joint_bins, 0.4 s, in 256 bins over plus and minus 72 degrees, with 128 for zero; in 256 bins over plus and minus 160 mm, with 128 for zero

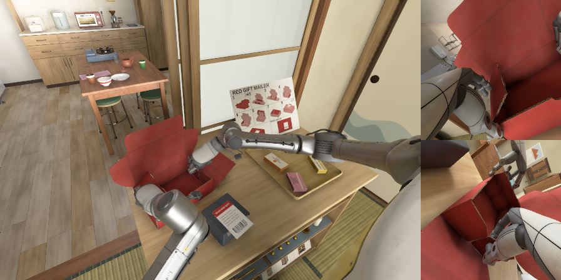R joints 44 36 -52 96 72 -46 -53, 673 -41 42, 41 16 -90, -12 98 13, 0, tips 19 44 122, 20 58 123, 7 48 68, -11 47 60. L joints 20 33 -49 124 -15 -93 71, 567 180 86, 28 7 -96, -93 -24 -29, 79, tips 11 -5 135, 24 -104 136, 7 -95 135, -11 -44 69. Torso joints 705. Base. Camera 130 242 667, 66 -44 -60, -55 -84 1

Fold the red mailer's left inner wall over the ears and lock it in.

128 128 128 128 128 128 128 0 128 128 128 128 128 128 128 128 128 128 128 128 128 131 129 127 130 134 126 111 129 130 127 128 130 127 128 130 128 128 128 125 128 128 128 128
